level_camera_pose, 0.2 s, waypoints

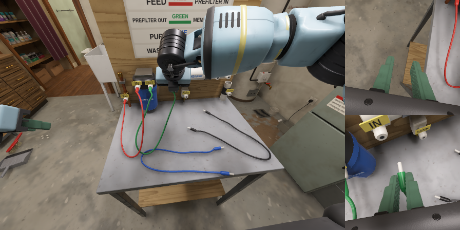R 5 250 424, 2 82 57, 100 0 -3, 11. L -373 240 210, -8 82 57, 99 1 12, 28. Base. Head -7 43. Camera 441, 0 68 73, 100 0 0
R501562356502582557600500497011 L407560302492582557599501512028 B500500500 E500500

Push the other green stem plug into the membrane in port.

R499560361494582557600500509000 L407560303492582557599501512028 E501500
